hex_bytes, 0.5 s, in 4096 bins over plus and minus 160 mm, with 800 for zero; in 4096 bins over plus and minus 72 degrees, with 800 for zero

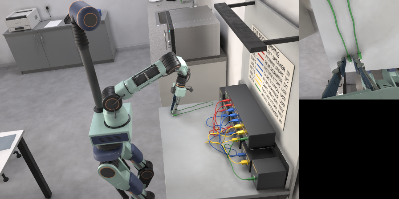R 12 1131 1540, -33 94 -10, 27 0 -96, 27. Base. Camera 1160, -8 55 83, 99 13 0

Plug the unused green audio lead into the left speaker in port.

8177FE83E800800800E0E800800800
